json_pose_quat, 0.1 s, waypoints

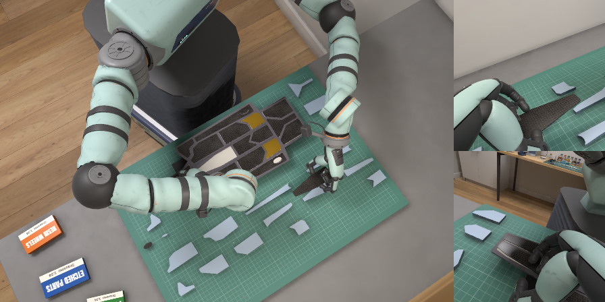R 401 -355 42, -10 -50 -86, -93 36 -10, 15, tips 14 19 91, 15 58 90, 5 37 62. L 639 -132 66, -16 -47 -87, -95 33 0, 17, tips 14 -18 91, 14 -60 92, 6 -37 57. Base. Camera 584 -419 1016, -17 21 -96, 78 62 0
{"right": {"position": [0.401, -0.355, 0.042], "rotation": [0.189, 0.534, -0.803, 0.186], "gripper": 0.015, "thumb": [0.014, 0.019, 0.091], "index": [0.015, 0.058, 0.090], "middle": [0.005, 0.037, 0.062]}, "left": {"position": [0.639, -0.132, 0.066], "rotation": [0.208, 0.561, -0.787, 0.150], "gripper": 0.017, "thumb": [0.014, -0.018, 0.091], "index": [0.014, -0.060, 0.092], "middle": [0.006, -0.037, 0.057]}, "base": [0.000, 0.000, 0.000]}

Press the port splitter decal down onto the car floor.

{"right": {"position": [0.402, -0.359, 0.055], "rotation": [0.188, 0.534, -0.803, 0.188], "gripper": 0.016, "thumb": [0.015, 0.020, 0.091], "index": [0.013, 0.060, 0.092], "middle": [0.005, 0.037, 0.061]}, "left": {"position": [0.574, -0.163, 0.068], "rotation": [0.210, 0.565, -0.784, 0.145], "gripper": 0.014, "thumb": [0.014, -0.021, 0.090], "index": [0.014, -0.057, 0.091]}, "base": [0.000, 0.000, 0.001]}
